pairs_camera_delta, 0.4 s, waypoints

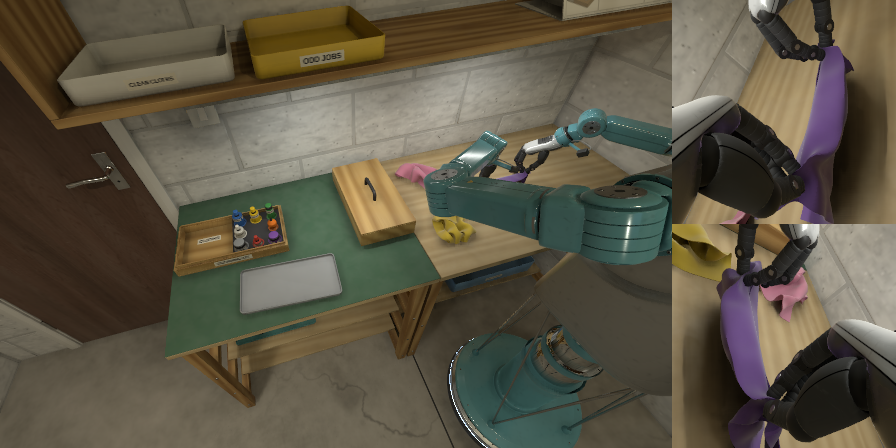R 667 -192 1071, 5 66 75, -89 -31 33, 0, tips 16 41 123, 20 55 124, 4 54 123. L 509 -152 1048, 5 66 75, -52 66 -54, 0, tips 16 -42 122, 21 -55 124, 4 -56 124. Base. Camera 1609, -6 -66 -75

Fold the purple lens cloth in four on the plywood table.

R: position x=+2 y=-21 z=-23 rotation rx=-0.1 ry=+2.0 rz=+1.5 thumb thumb_x=+2 thumb_y=+14 thumb_z=-6 index index_x=+0 index_y=-11 index_z=-4 middle middle_x=+1 middle_y=-2 middle_z=-1 | L: position x=-5 y=-19 z=-25 rotation rx=-0.5 ry=-1.4 rz=-1.3 thumb thumb_x=+1 thumb_y=-15 thumb_z=-6 index index_x=+0 index_y=+9 index_z=-4 middle middle_x=+0 middle_y=+4 middle_z=-1 | base forward=+0 left=+0 turn_left=+0.0
